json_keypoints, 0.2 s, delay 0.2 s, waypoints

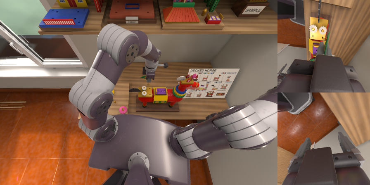R 217 -425 211, 2 -1 -100, 93 -36 2, 94. L 415 10 360, 1 1 -100, 99 14 1, 6. Base. Camera 4 8 962, 45 8 -89, 17 -99 0
{"right": {"points": [215.3, -423.9, 330.9, 164.1, -404.5, 209.8, 270.5, -445.4, 212.0]}, "left": {"points": [413.8, 9.4, 480.5, 427.9, 12.3, 360.6, 402.0, 8.6, 360.4]}, "base": [0.0, 0.0, 0.000]}

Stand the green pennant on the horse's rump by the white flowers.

{"right": {"points": [215.7, -423.3, 331.1, 164.5, -403.8, 210.1, 270.8, -444.8, 212.2]}, "left": {"points": [412.4, -2.3, 456.8, 425.1, -0.7, 336.9, 401.8, -4.0, 336.7]}, "base": [-0.1, 0.1, 0.001]}
